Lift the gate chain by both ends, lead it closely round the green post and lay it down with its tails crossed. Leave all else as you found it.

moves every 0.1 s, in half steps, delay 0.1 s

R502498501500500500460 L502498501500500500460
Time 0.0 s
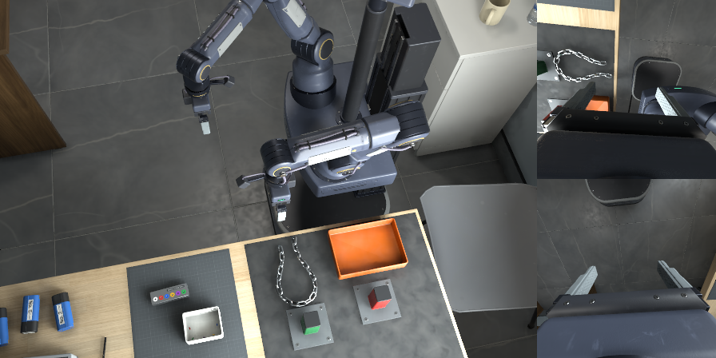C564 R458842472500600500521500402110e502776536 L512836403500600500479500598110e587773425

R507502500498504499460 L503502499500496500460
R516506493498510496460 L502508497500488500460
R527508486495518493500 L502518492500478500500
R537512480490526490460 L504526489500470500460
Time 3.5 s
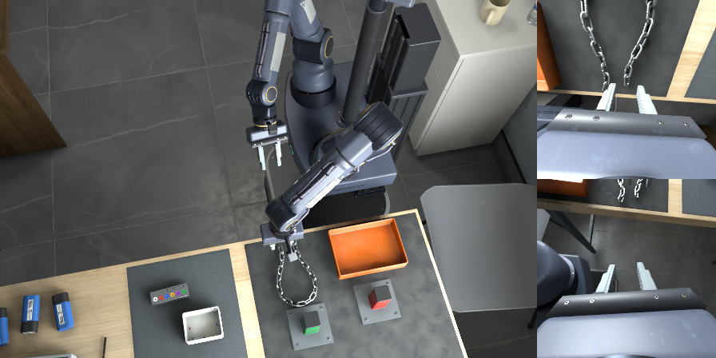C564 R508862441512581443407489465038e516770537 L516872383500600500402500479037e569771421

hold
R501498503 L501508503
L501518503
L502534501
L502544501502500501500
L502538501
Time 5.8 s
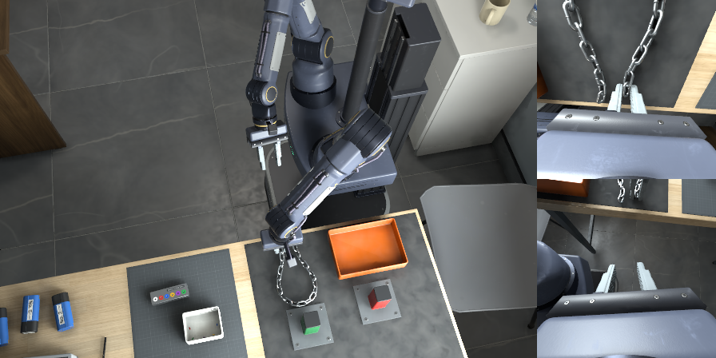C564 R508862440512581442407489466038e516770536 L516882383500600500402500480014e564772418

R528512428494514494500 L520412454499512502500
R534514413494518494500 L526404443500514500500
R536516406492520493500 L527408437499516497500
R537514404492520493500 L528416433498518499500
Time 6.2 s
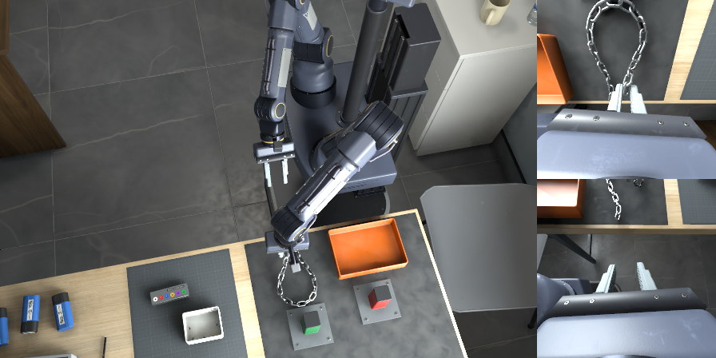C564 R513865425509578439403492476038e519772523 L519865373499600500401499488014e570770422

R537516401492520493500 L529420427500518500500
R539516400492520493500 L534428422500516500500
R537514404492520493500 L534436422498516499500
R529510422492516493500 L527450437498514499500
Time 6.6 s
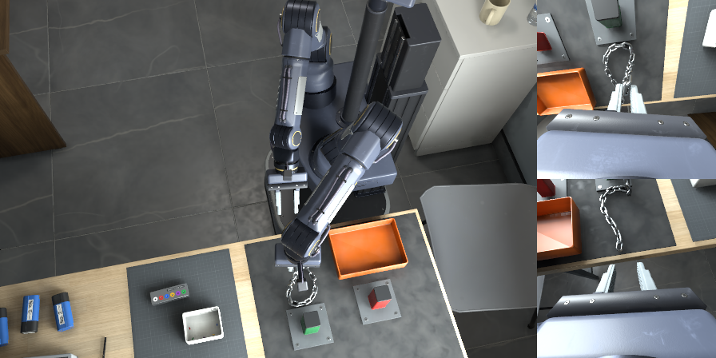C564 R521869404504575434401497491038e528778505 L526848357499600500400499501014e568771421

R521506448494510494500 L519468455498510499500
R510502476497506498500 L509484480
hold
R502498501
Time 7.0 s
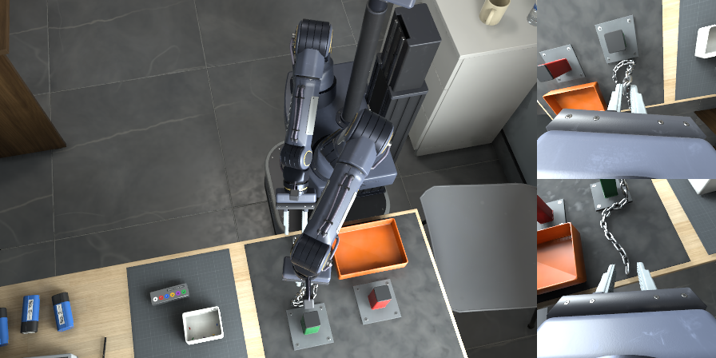C564 R526871391501573432400500499038e536783495 L530841347500600500400500509014e564772417

hold
hold
hold
hold
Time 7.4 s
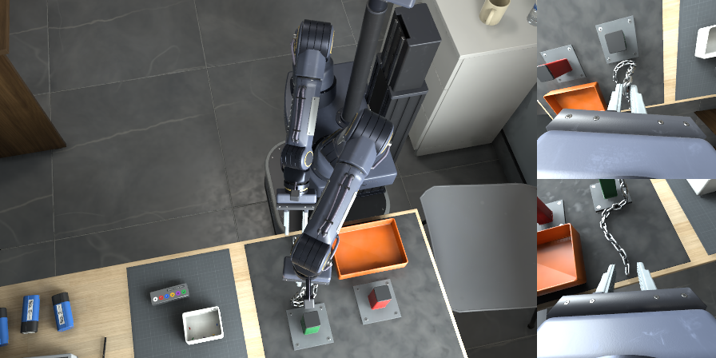C564 R526871391500573431400500499038e536783495 L530840347500600499400500509014e564772417

hold
hold
hold
hold
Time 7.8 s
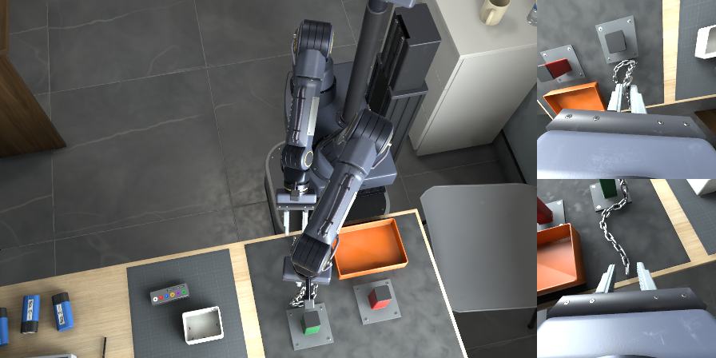C564 R526871391500573431400500499038e536783495 L530841347500600499400500508014e564772417

hold
R502500501
R501506498
R502516497
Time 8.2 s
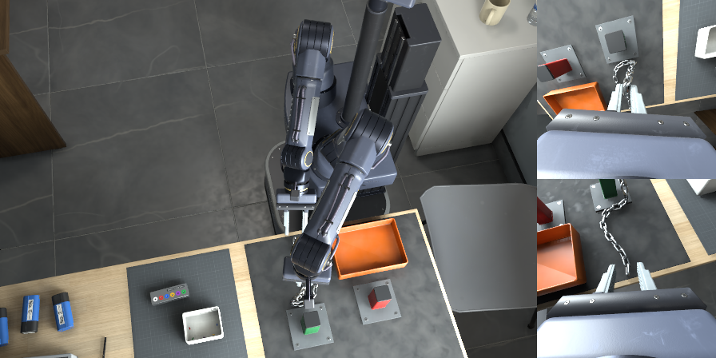C564 R526871391500573431400500499038e536784495 L530841347500600499400500508014e564772417

R500532493
R501542491
R501538491502498501500
R501524494
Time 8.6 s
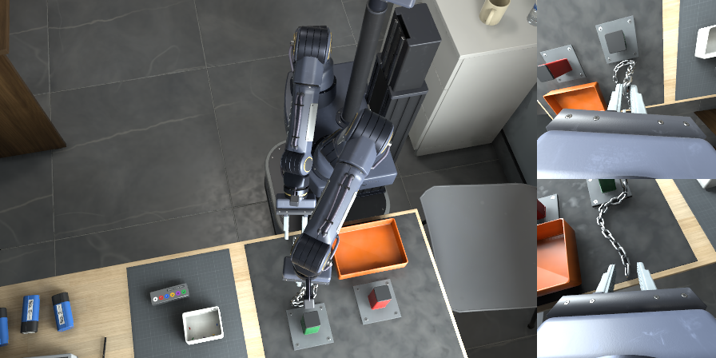C564 R526877389500573431400500499038e534787491 L530841347500600499400500508014e564772417

R501510498
hold
R501500503
R501498503498500499462
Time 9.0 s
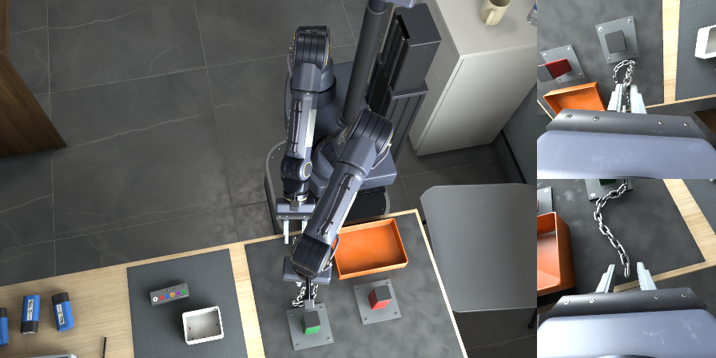C564 R526881388501573432400500499038e533789489 L530841347500600499400500508014e564772417

hold
R500498500500500500500
R502498501
hold
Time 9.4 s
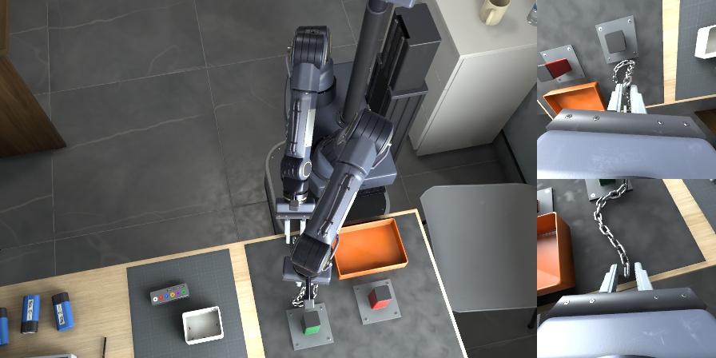C564 R526881388501573432400500499023e532789489 L530840347500600499400500508014e564772417

R501498503
hold
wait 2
R503480495498498499500 L506484497500502500500
R506458485498494499500 L512468491
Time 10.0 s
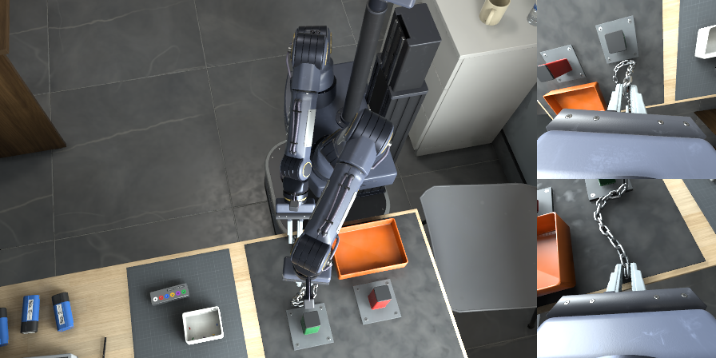C564 R526881388501573432400500499014e533789489 L530841347500600499400500508014e564772417

R511432469497490501500e505494507 L524446482500504500500
R517414454495486501500e503498502 L536432474500508500500
R520404442494484499500 L542426467500510500500
R521408436492482498500 L547428463500508500500
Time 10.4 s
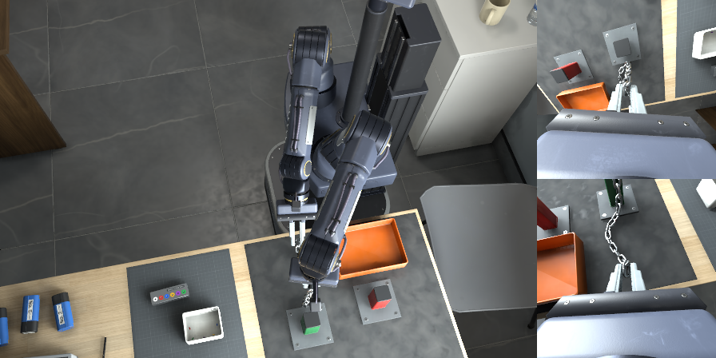C564 R528868382506572431400500492014e533788490 L534831343500600500401500512014e563772416

R522416430492482498500 L552434458500508500500
R523424428493482500500 L553440457500510500500
R520442442493486500500 L543456465500508500500
R514460460494490499500 L532470477500506500500
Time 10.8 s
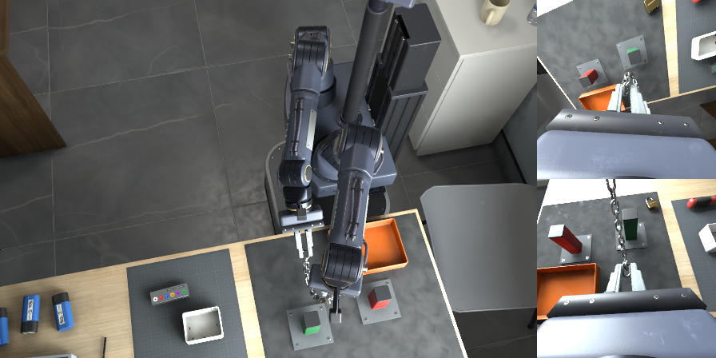C564 R532851367515569429402500479014e533793485 L545817334500600500402500519014e558775410

R508478482 L517484491
R505490496 L507492500
R502496501
hold
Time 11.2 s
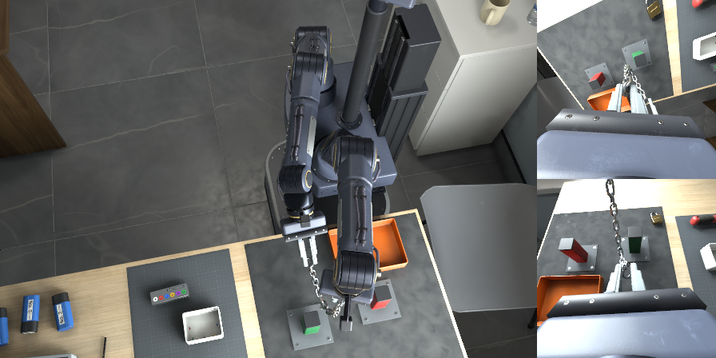C564 R534846361519567428403500474014e533798481 L549813331500600500402499521014e556778405

hold
hold
hold
hold
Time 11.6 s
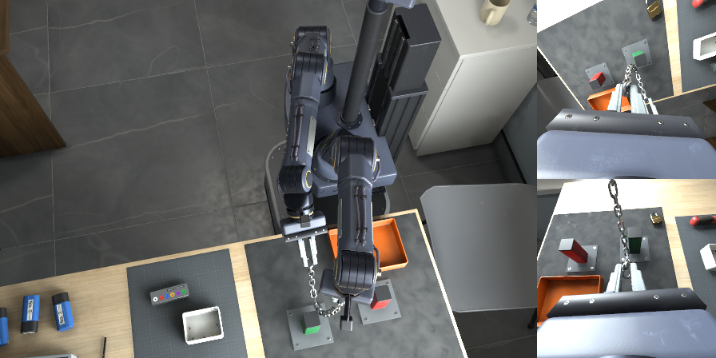C564 R534845361519567428403500474014e533798481 L549813331500600500402500521014e556778405

hold
hold
hold
hold
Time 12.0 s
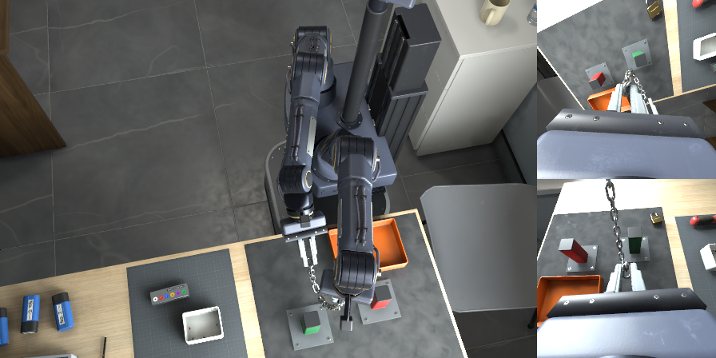C564 R534845361519567428403500475014e533798481 L549813331500600500402500521014e556778405

hold
hold
hold
hold
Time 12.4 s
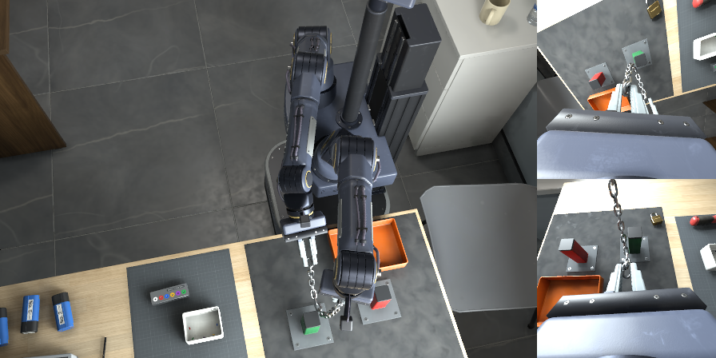C564 R534845361519567428403500475014e533798481 L549813331500600500402500521014e556778405

hold
hold
R502516501 L503502490
R502538501 L505508480
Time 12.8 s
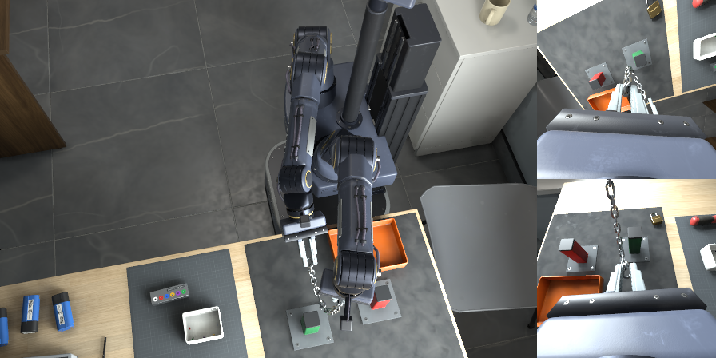C564 R534845361519567428403500475014e533798481 L549813331500600500402500521014e556778405

R501566498 L503520463498498499500
R502584501 L498526452
R502588501 L478534455496500500500
R502582501 L458538464492500502500
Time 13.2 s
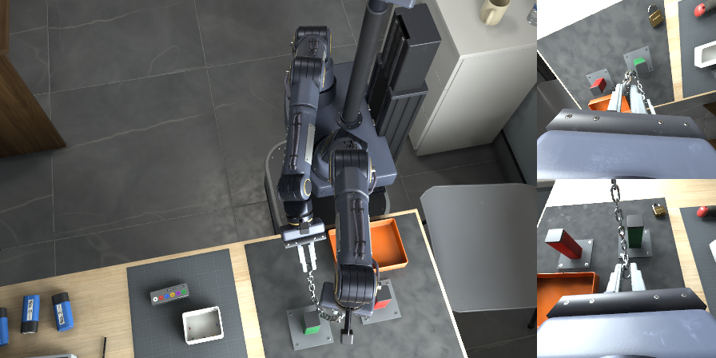C564 R534858360519567428403500475014e531801479 L549817323500600500402500520014e553783398

R501560503 L433534475490500501500
R501540503 L420530483490502501500
R501530503 L412532500495508501500
R501524503 L422534522497514501500
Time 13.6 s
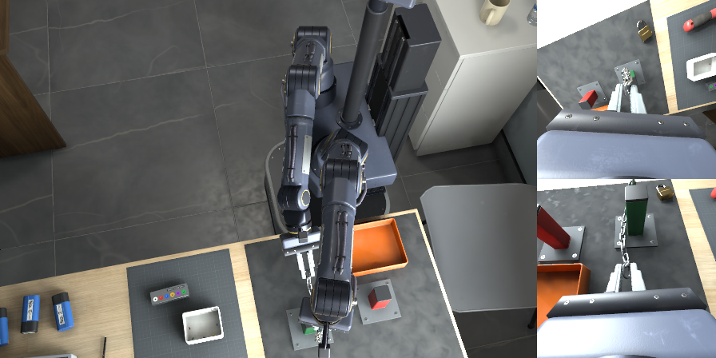C564 R534872360519567428403500475014e529805476 L536825316500600494402501521014e548786395

R502518504 L434534550499522502500
R502512504 L450528570502530501500
R502510504 L472526581502536501500
R501510503 L490528580503540499500
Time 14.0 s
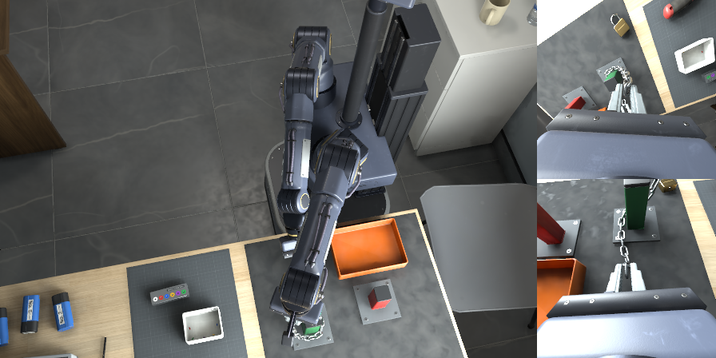C564 R535877360519567428403500475014e528807475 L522833325498600494407501536014e547780403

R500512504 L508528574503538499500
R500508504 L521528568503538499500
R500506504 L533528559501538498500
R501504503 L543530546501538498500
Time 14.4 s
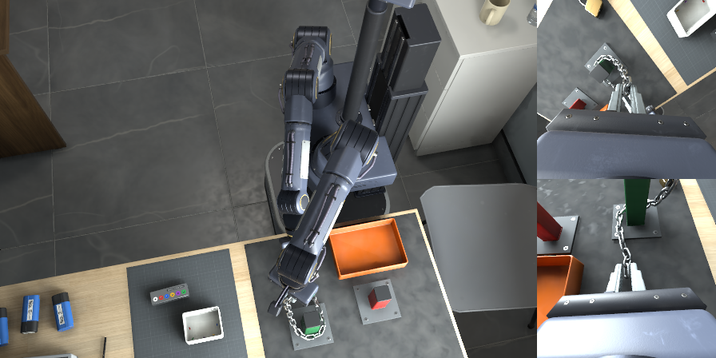C564 R534879361519567428403500475014e527808475 L522840340498600496420500561014e558774413

L557534538503538499500
R501500503 L570538534503538499500
R502500504 L581540528501536498500
L583544520501534498500
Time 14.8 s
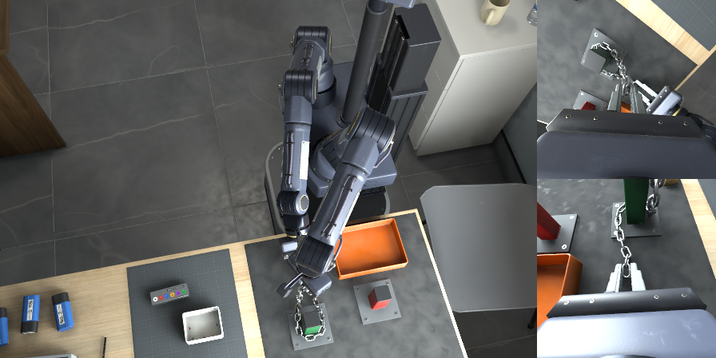C564 R534880361519567428403500475014e527808475 L533847348497600498440500580014e567771419

L584548507501530498500
L579552495501526498500
L572556488500520496500
L558560488499512497500
